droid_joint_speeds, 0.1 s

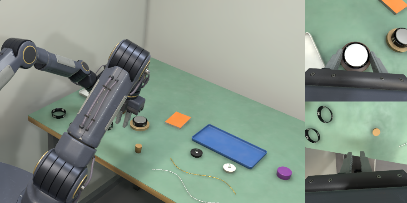R joints -8 41 2 86 -14 55 18, 527 -116 132, 0 17 -99, 0 -99 -17, 18. L joints -6 75 -10 50 38 30 107, 754 43 32, 48 -49 -73, -71 -71 0, 65. Torso joints 515. Camera -703 -792 1090, 77 36 -53, 46 -88 8

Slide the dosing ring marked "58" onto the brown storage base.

[0.00, 0.00, 0.00, 0.00, 0.00, 0.00, 0.00, 0.83, 0.00, 0.00, 0.00, 0.00, 0.00, 0.00, 0.00, 0.27, 0.000]
